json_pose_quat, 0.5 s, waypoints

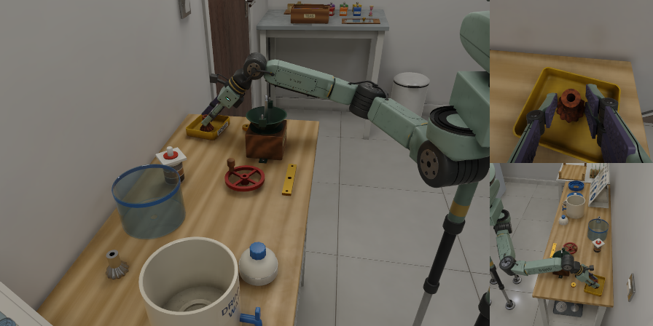R 874 -371 48, 68 0 -73, 1 -100 0, 39. Base. Camera 573 771 623, 13 -83 -55, -99 -13 -5
{"arm": {"position": [0.874, -0.371, 0.048], "rotation": [0.001, 0.931, 0.004, 0.366], "gripper": 0.039}, "base": [0.000, 0.000, 0.000]}

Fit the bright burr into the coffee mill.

{"arm": {"position": [0.874, -0.370, 0.071], "gripper": 0.046}}
